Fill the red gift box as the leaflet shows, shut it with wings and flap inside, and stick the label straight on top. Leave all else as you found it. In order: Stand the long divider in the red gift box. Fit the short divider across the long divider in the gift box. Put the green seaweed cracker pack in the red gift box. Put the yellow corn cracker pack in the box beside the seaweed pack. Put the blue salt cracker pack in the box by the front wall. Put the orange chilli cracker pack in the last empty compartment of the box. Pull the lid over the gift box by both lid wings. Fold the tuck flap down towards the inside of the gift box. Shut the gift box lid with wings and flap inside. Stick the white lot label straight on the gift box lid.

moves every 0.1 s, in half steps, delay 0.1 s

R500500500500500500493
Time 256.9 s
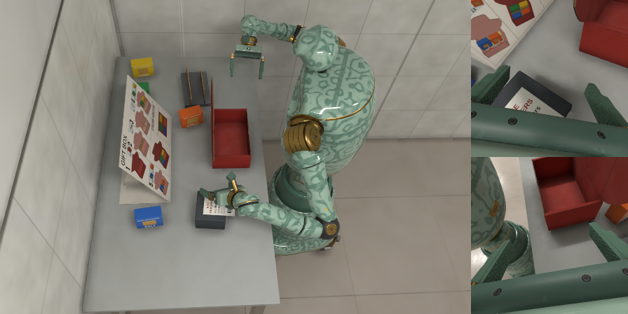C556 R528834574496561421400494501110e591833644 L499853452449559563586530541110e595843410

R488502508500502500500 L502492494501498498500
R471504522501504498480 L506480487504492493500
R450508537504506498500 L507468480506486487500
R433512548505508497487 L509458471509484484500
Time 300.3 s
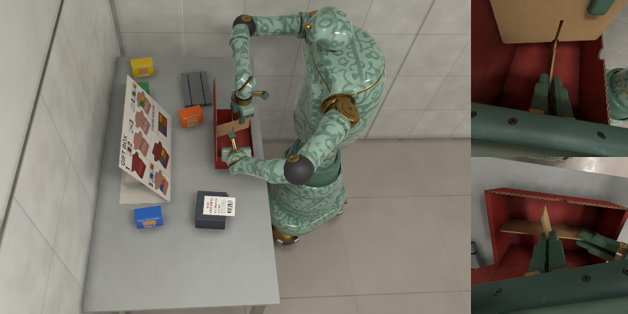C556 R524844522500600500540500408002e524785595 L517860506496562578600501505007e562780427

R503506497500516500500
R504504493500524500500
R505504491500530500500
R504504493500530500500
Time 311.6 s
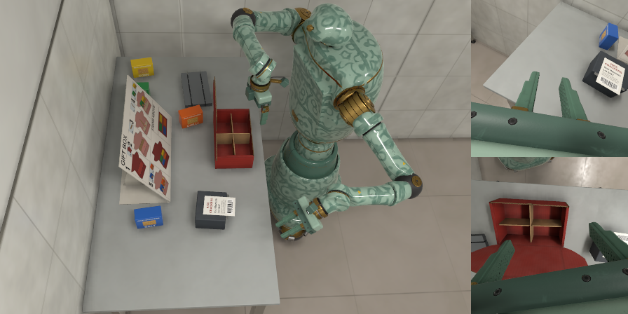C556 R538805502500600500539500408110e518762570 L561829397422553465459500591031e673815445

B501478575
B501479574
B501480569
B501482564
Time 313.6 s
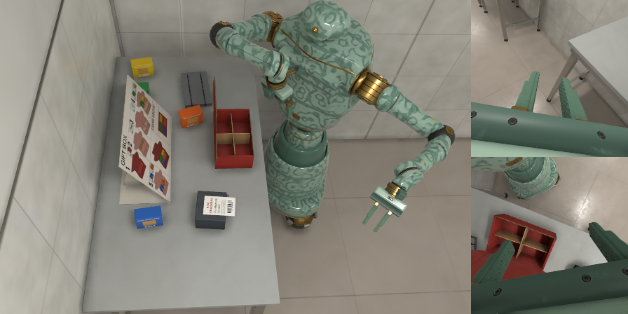C556 R551792508520597511556498417110e498761558 L627829403444553436424500565031e707815490

R440470580512532486500e432522573
R435478579508534488500
R429486576506534490500
R425492575506534492500
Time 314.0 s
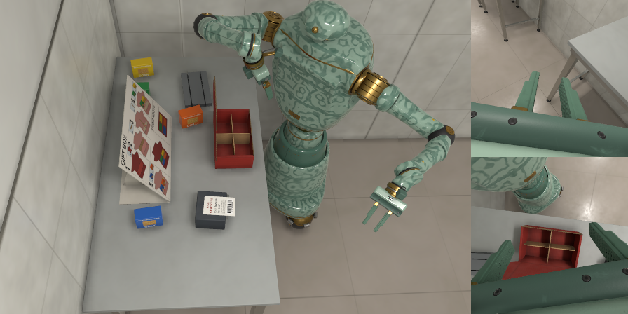C556 R536787524532594509533498406110e484766576 L627829403444553436424500565031e707815490

R422498570505536494500
R419504565502536494500
R414508561501536496500
R411510555501536496500
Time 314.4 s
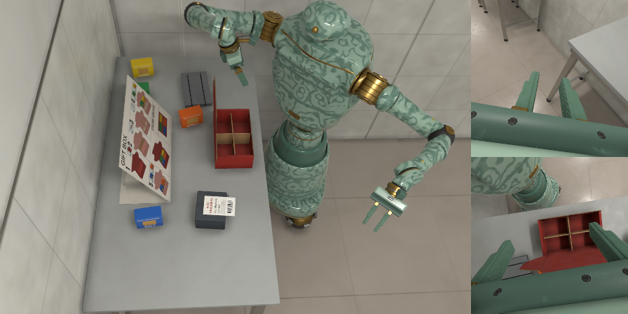C556 R518787538538592500506498400110e476772599 L627829403444553436424500565031e707815490

R407514550501536496500
R406518546500536494500
R406518546500536494500
R405520543500536497500
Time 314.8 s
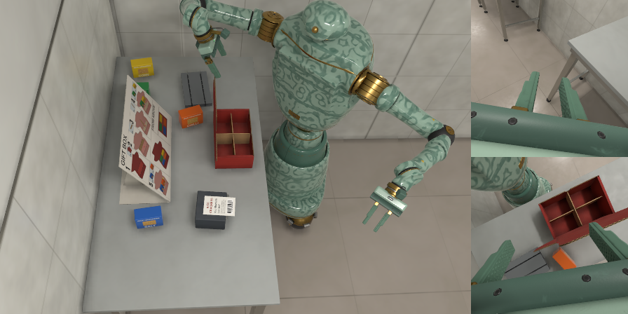C556 R497791548541590489478498403110e475778618 L627829403444553436424500565031e707815490

R402520540500536497500
R401522539500536497500
R402524537497536497500
R402526537497536497500
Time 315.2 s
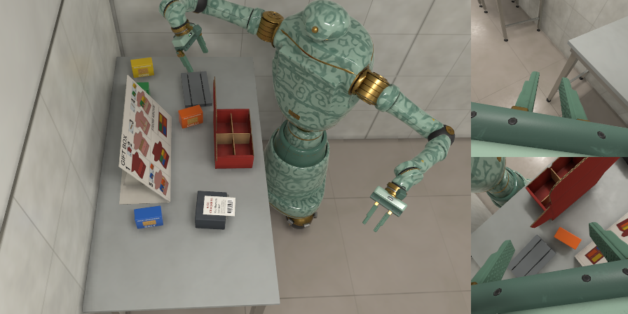C556 R476796556540589476452498412110e477782630 L627829403445553436424500565031e707815490

R401526536498534496500
R401528536498536496500
R402532537497536497500
R404536539495536496500
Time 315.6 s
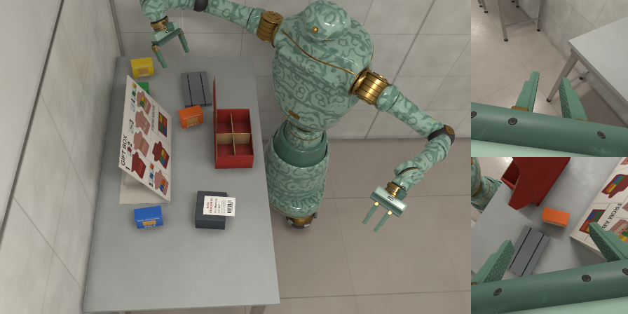C556 R454802564535586464430498428110e478784635 L627829403445553436424500565031e707815490

R407538539493536496500
R409544538493536496500
R412548538493538496500
R419556536490536497500
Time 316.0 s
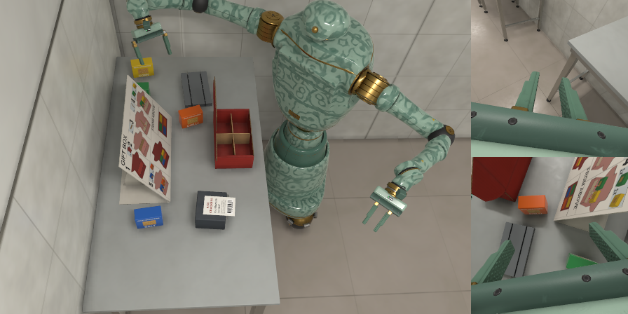C556 R434811572528582450413499450110e478787636 L627829403445553436424500565031e707815490

R426564537485534495500
R436574535484534494500
R445580534481532494500
R453580533480530496500
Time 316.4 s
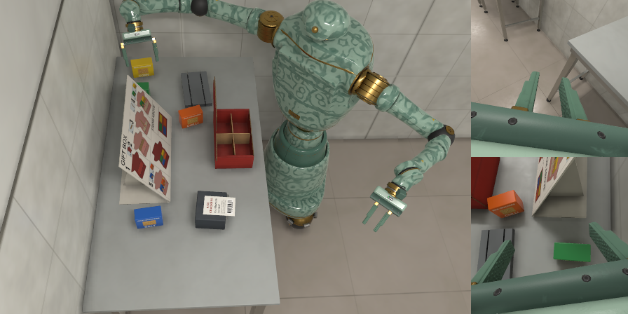C556 R420827579518573434404499473110e479793638 L627829403445553436424500565031e707815490

R458578530481528497500
R468562525486522498500
R477540517490514499500
R488520508496508499500
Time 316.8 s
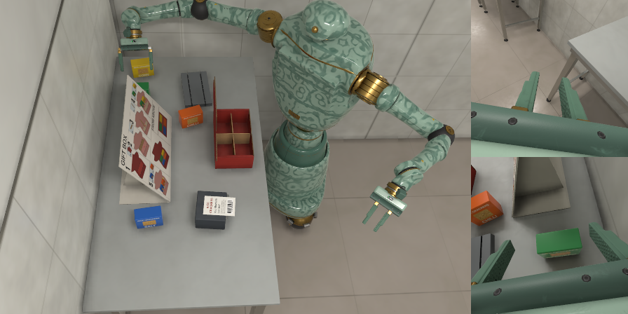C556 R413841584509565424401500488110e479799638 L627828403445553436424500565031e707815490

hold
hold
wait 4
R501500498
hold
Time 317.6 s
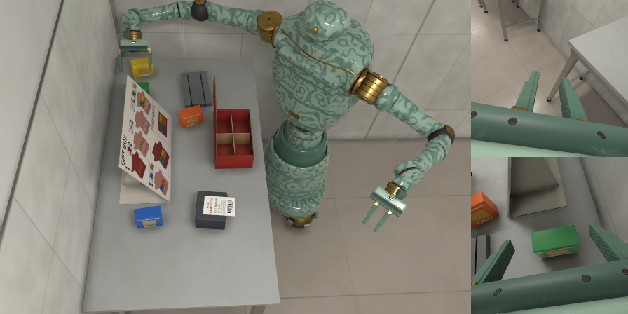C556 R412842584508564424401500490110e479799638 L627829403445553436424500565031e707815490

R500498500
hold
hold
R501520496500502500500
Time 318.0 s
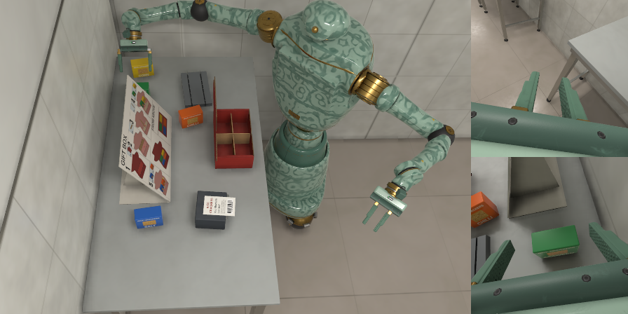C556 R412841584508564424401500490110e479799638 L627829403445553436424500565031e707815490

R502542491
R502548488499502502500
R502544486
R501538483500502500500
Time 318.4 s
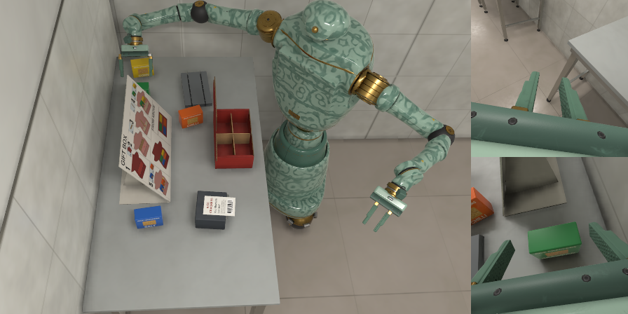C556 R412850582507564423400500491110e479803637 L627829403445553436424500565031e707815490

R501534483
R501530483
R500526484
R501514490
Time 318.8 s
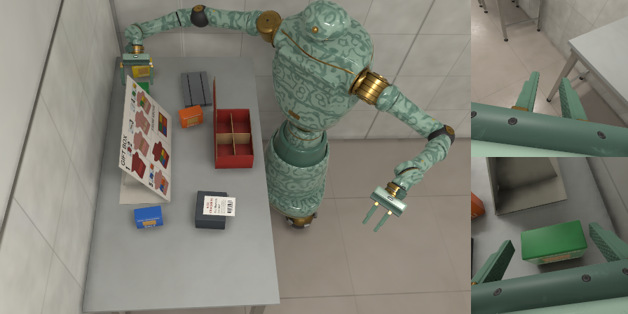C556 R413858578506564423400500492110e479806634 L627829403445553436424500565031e707815490

hold
hold
hold
R500500500502500501480
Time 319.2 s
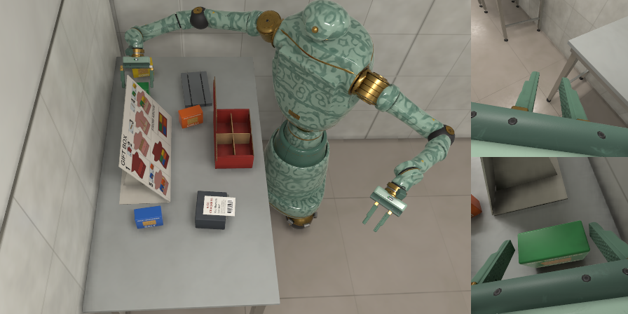C556 R413859577506564423400500492110e479806634 L627828403445553436424500565031e707815490

hold
hold
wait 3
R502474501
R503448500
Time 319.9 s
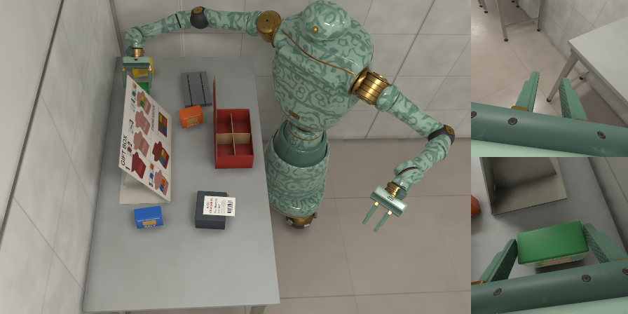C556 R413859577506565424400500492095e479805635 L627829403445553436424500565031e707815490

R514430496
R525420490501498498500
R537412484503496500500
R547410479503494500500
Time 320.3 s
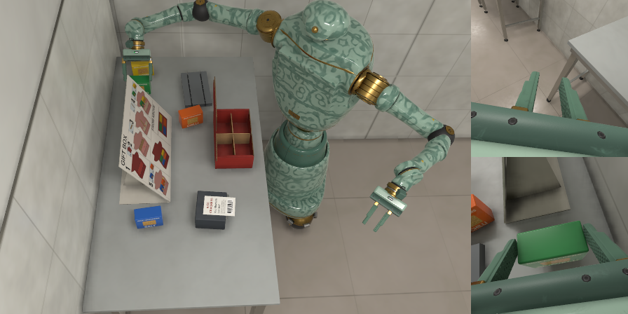C556 R417842575507566425400500491095e482798643 L627828403445553435424500565031e707815490

R551410478503494500500
R551408478504494501500
R552410479506494500500
R551410478504496498500
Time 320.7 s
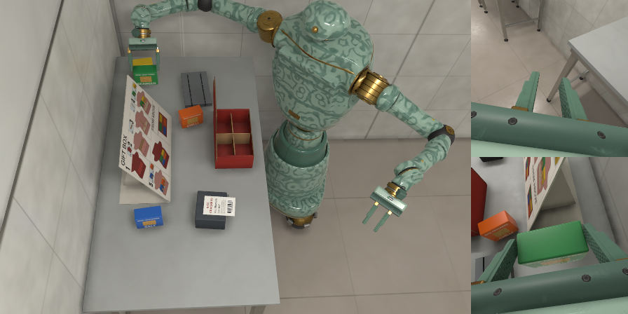C556 R428823571509569428401499487095e485792649 L627829403445553435424500565031e707815490

R551408478504496498500
R552410476504494501500
R552410476504494501500
R551410475504494498500
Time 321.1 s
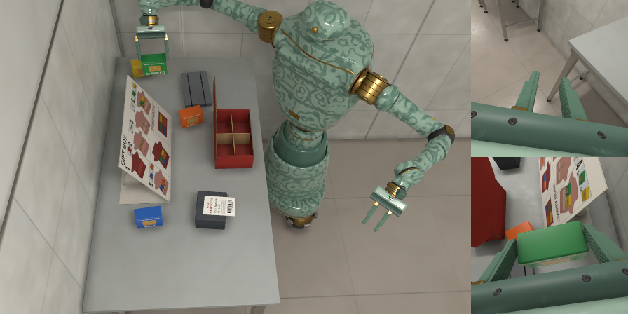C556 R439803566510572431401499484095e484790648 L627829403445553435424500565031e707815490

R552412473504496498500e482482472
R552414470503496500500e485476469 Le501496498
R553414469503496500500
R554414465503498500500
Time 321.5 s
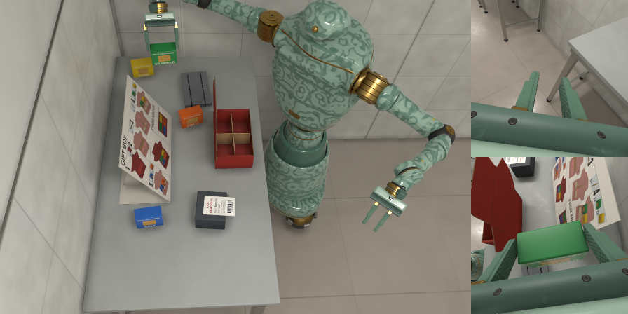C556 R451784561512574434402500482095e481785641 L627829404445553436424500565031e707815490

R555418457
R554426452500500500500
R553444438498504499500
R552464424494510498500
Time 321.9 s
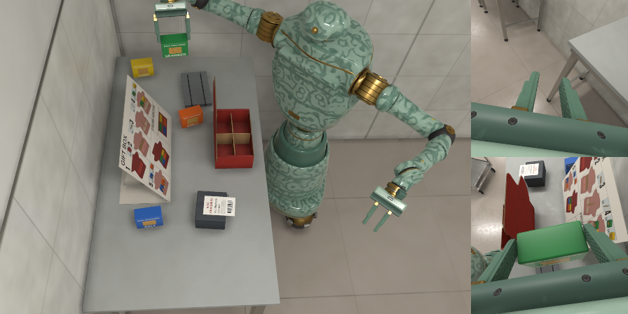C556 R463766551512575435402500482095e477779629 L627828403445553435424500565031e707815490

R556484416493512499500
R563500420490510499500
R571508424490508499500
R577510429493504499500
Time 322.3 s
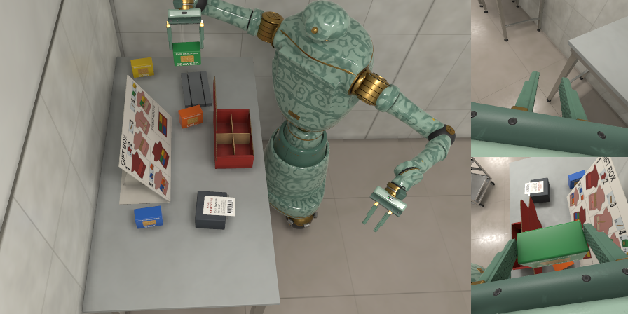C556 R476764533506571430400500491095e475779620 L627829403445553436424500565031e707815490

R581510433493502499500
R583510437493502499500
R586512442496502499500
R588512443496502499500
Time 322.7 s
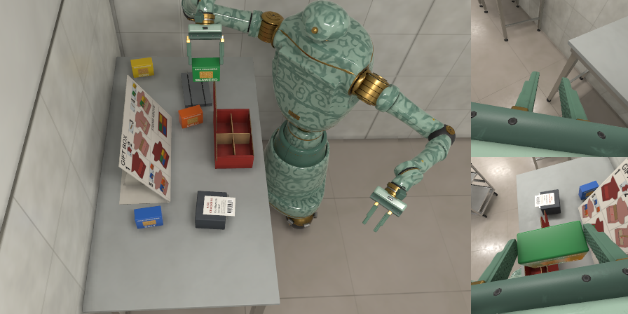C556 R494766518505568427400500494095e474778607 L627829403445553436424500565031e707815490

R586514442
R586518442496500499500
R585522444494500500500
R584528445
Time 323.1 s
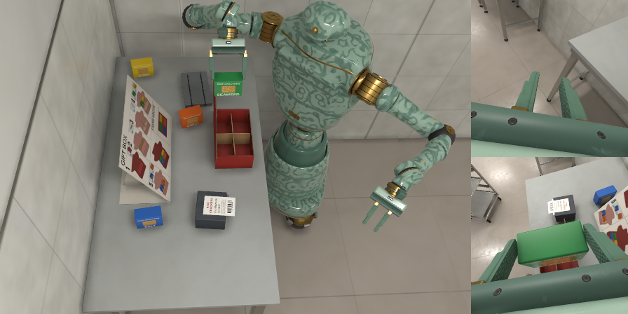C556 R514770505504566425400500495095e475777592 L627829403445553436424500565031e707815490

R582536447497500500500
R578546448
R569558453498500499500
R560570457
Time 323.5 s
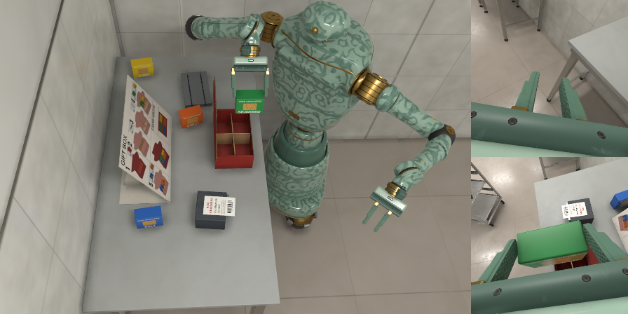C556 R532779494504565424400500495095e480778576 L627829403445553436424500565031e707815490

R552576463
R544576470e516544456
R534560476
R521540484
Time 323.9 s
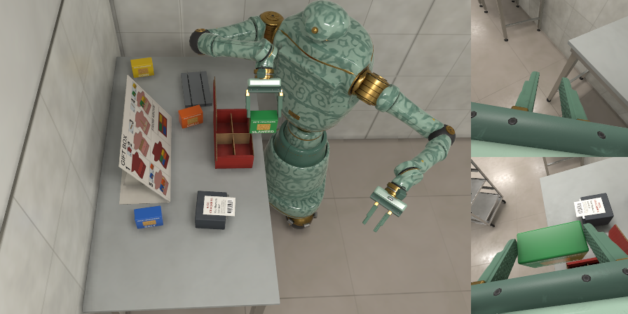C556 R543795486504565424400501495095e484786566 L627829403445553436424500565031e707815490

R510520495
hold
hold
R500498500
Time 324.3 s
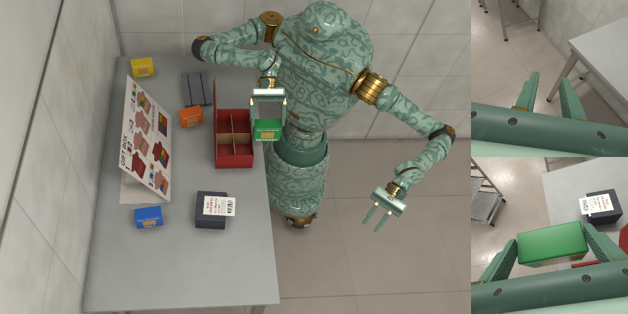C556 R545799484504564424400501495095e484787565 L627829403445553436424500565031e707815490

hold
B500501499
B499504495
B498507490
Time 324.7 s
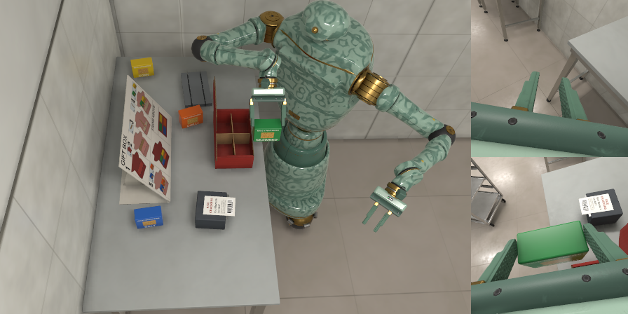C556 R545799484504564424400501496095e485787565 L627828403444553436425500566031e707815489

B497510486
B496513483
B495516479
B495519475
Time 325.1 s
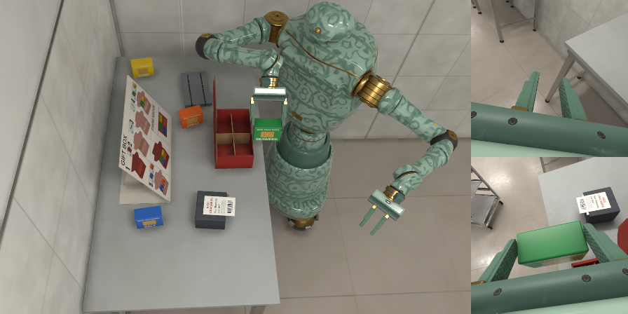C556 R545799485500564424400501501095e490787569 L623829400441553439428500570031e707815482

B495522472
B494524468
B493526465
B492529461
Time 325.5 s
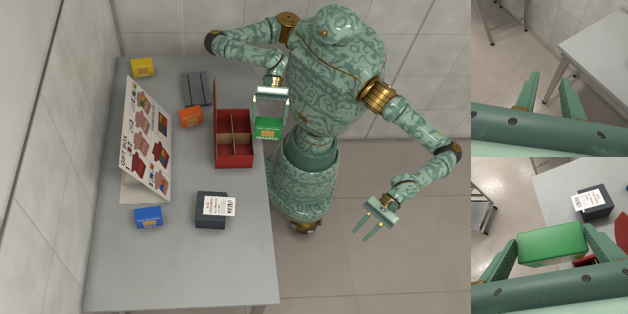C556 R546799487492565424401501511095e499787576 L615829394435553445435500576031e707815467

R502498501 B492531458
B491534455
B491536453
B491537451
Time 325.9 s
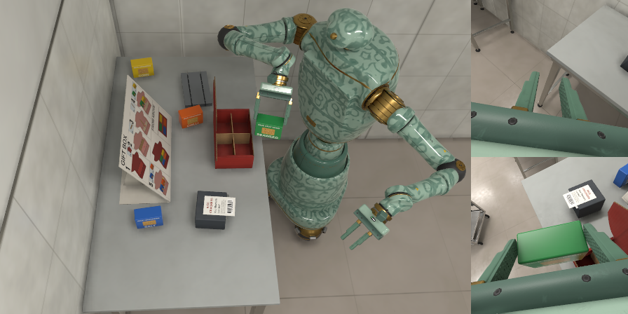C556 R547799489482564426403501524095e513787583 L602829387428553455447500585031e704815447

B490539448
B490541446
B490543444
B489544442
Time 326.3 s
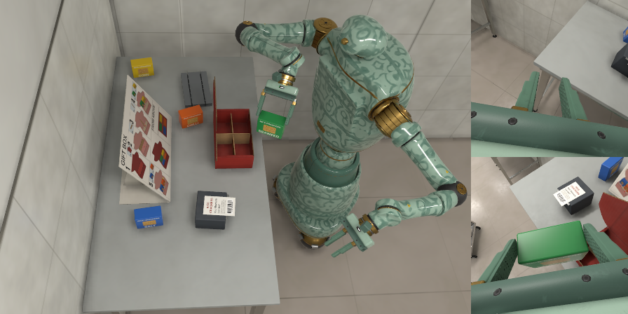C556 R549799491470564430408501540095e531787590 L587828381422553467461500592031e697815423

B489545440
B489546439
B489546439
B489547438
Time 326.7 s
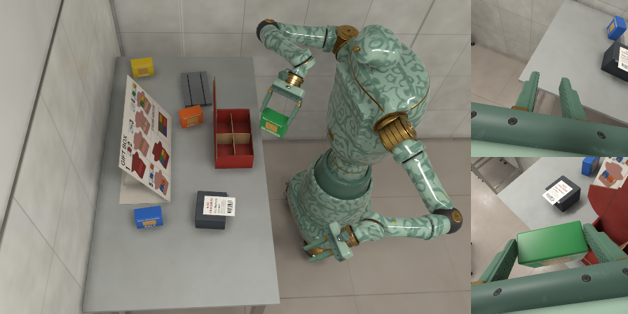C556 R551799493457564437418501557095e553787593 L568828378417553482480500598031e684815399

B489547438
B489548437
B489547438
B489547438
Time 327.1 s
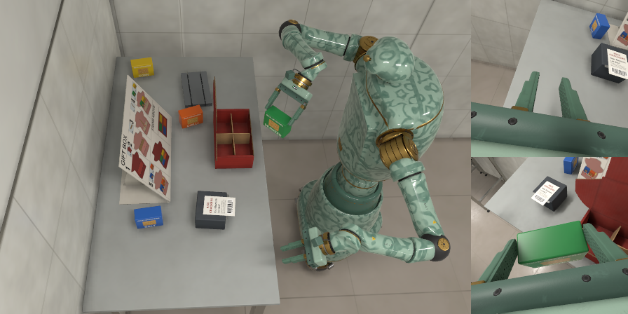C556 R554799494446564446430500571095e575787593 L548829378415553499499500600031e666815376

B489547438
B489546438
B489545440
B489545442
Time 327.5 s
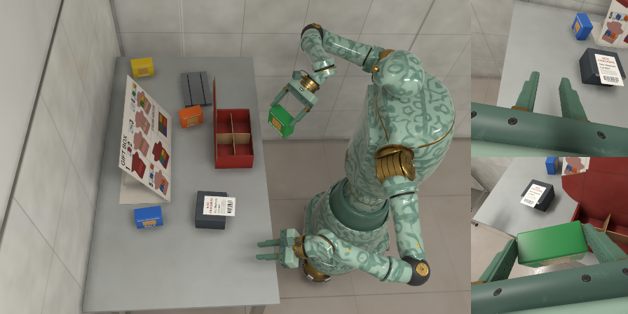C556 R557799495436564458445501583095e596787588 L529829383416553515518500598031e645815358

B489544443
B490542444
B490540446
B490539449
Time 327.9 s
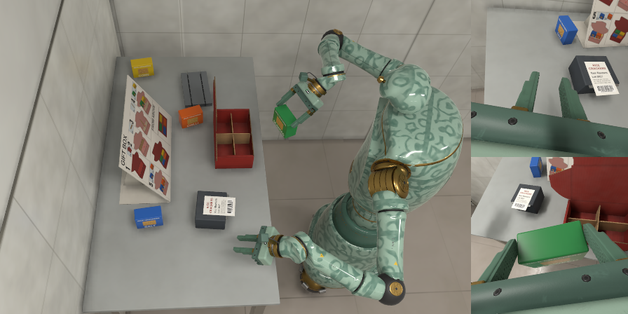C556 R560799495430565469460500592095e615787580 L513829389420553529535500594031e622815345

B491537451
B492535453
B492533457
B492531459
